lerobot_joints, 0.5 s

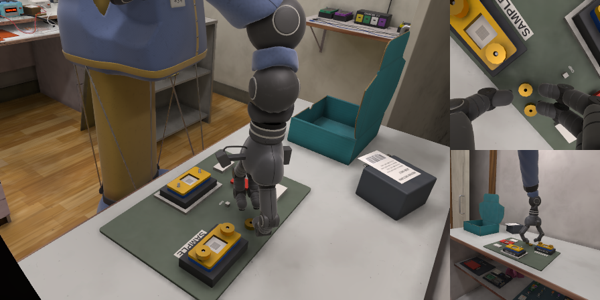R joints -39 131 9 102 -48 22 -1, 690 -608 34, 0 -1 -100, -64 77 0, 35, tips 0 -29 159, 15 29 160, -15 28 160. Torso joints 593. Base. Camera 843 -1120 498, -35 78 -52, 89 44 8
{"j1.pos": -39.0, "j2.pos": 130.6, "j3.pos": 9.0, "j4.pos": 102.4, "j5.pos": -48.0, "j6.pos": 21.7, "j7.pos": -1.0, "grip.pos": 23, "thumb_x.pos": 0.0, "thumb_y.pos": -29.0, "thumb_z.pos": 158.5, "index_x.pos": 15.2, "index_y.pos": 28.5, "index_z.pos": 160.0, "middle_x.pos": -15.2, "middle_y.pos": 27.8, "middle_z.pos": 159.7, "t1.pos": 593.1, "forward.pos": 0.0, "left.pos": 0.0, "turn_left.pos": 0.0}

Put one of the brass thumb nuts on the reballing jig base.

{"j1.pos": -41.5, "j2.pos": 130.2, "j3.pos": 9.3, "j4.pos": 102.0, "j5.pos": -46.5, "j6.pos": 20.3, "j7.pos": -0.8, "grip.pos": 17, "thumb_x.pos": 0.0, "thumb_y.pos": -23.6, "thumb_z.pos": 156.5, "index_x.pos": 15.2, "index_y.pos": 22.9, "index_z.pos": 158.2, "middle_x.pos": -15.2, "middle_y.pos": 22.4, "middle_z.pos": 157.9, "t1.pos": 593.1, "forward.pos": 0.0, "left.pos": 0.0, "turn_left.pos": 0.0}
